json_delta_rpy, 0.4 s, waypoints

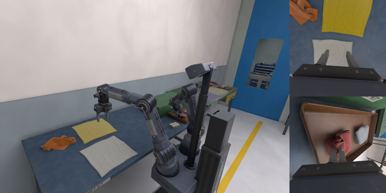R 333 -412 849, 0 -64 -77, -1 -77 64, 6. L 489 379 1002, 14 0 -99, 0 -100 0, 56. Base. Camera -379 867 1523, 65 -68 -33, -70 -71 6

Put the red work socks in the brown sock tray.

{"right": {"position": {"x": -0.6, "y": 5.3, "z": -1.8}, "rotation": {"roll": -0.5, "pitch": 0.3, "yaw": 0.0}, "grip": 0.14}, "left": {"position": {"x": 0.1, "y": 0.1, "z": -0.1}}}
